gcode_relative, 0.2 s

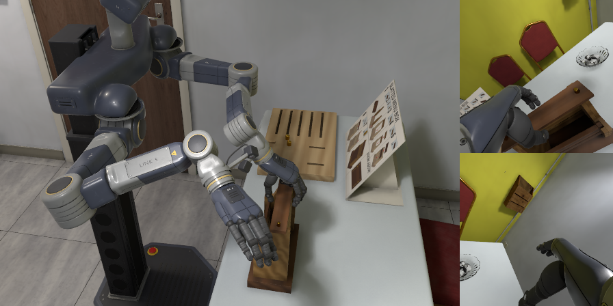R 474 -540 376, 27 -32 -91, 58 -70 42, 96, tips 15 -12 123, 21 106 124, 4 106 125, -13 107 122, -28 104 102. L 514 -224 237, 3 0 -100, -100 5 -3, 50, tips 15 -12 124, 24 -78 126, 7 -78 126, -10 -41 57, -22 -41 52. Base. Camera 547 -1199 1084, -15 80 -58, 99 16 -3

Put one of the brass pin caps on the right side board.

T2 G91 G1 X0.0 Y0.0 Z0.0 A0.0 B0.0 C0.0 S67.1
T2 M100 (thumb) -0.1 1.1 0.0
T2 M100 (index) 0.0 -3.7 0.0
T2 M100 (middle) 0.0 -3.7 0.0
T2 M100 (ring) 0.1 -0.1 4.3
T2 M100 (little) 0.4 0.6 2.8
